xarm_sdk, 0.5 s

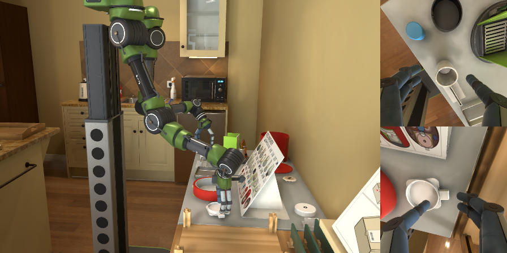R 481 -371 62, -3 10 -99, 28 -96 -10, 51, tips 0 -35 145, 12 33 146, -12 34 147. L 377 377 106, 7 -4 -100, 83 -55 8, 87, tips 0 52 145, 12 -51 147, -12 -51 147. Base. Camera 461 -1544 656, -9 97 -23, 100 9 1
right.set_servo_cartesian([481.3, -370.7, 61.6, -174.0, -0.1, 16.1])
right.set_gripper_position(342)
right.move_thumb(0.0, -34.6, 145.3)
right.move_index(11.5, 32.9, 146.3)
right.move_middle(-11.5, 33.6, 147.0)
left.set_servo_cartesian([377.1, 376.6, 105.9, 175.2, -0.4, 56.3])
left.set_gripper_position(583)
left.move_thumb(0.0, 52.5, 145.3)
left.move_index(11.5, -51.0, 146.8)
left.move_middle(-11.5, -51.2, 146.6)
base.move(0.0, 0.0, 0.0)

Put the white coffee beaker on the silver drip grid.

right.set_servo_cartesian([481.4, -370.8, 61.5, -174.0, 0.0, 16.1])
right.set_gripper_position(343)
right.move_thumb(0.0, -34.7, 145.0)
right.move_index(11.5, 32.3, 147.0)
right.move_middle(-11.5, 33.8, 147.1)
left.set_servo_cartesian([355.0, 369.5, 105.7, 175.6, 0.1, 49.6])
left.set_gripper_position(587)
left.move_thumb(0.0, 52.9, 145.1)
left.move_index(11.5, -51.4, 146.8)
left.move_middle(-11.5, -51.6, 146.6)
